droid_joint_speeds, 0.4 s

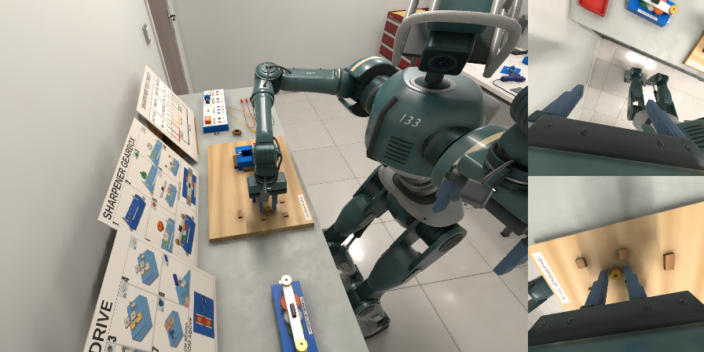R joints 97 24 -108 99 -87 74 -8, 439 -65 37, 1 0 -100, 99 -14 1, 30. L joints 32 127 4 124 139 -101 29, 231 347 335, 0 0 -100, 0 -100 0, 110. Torso joints 376. Base. Camera 595 513 706, -19 -72 -67, -95 29 -5

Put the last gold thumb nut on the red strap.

[0.00, 0.00, 0.00, 0.00, 0.00, 0.00, 0.00, 0.90, 0.00, 0.00, 0.00, 0.00, 0.00, 0.00, 0.00, 0.00, 0.000, 0.000, 0.000, 0.000]
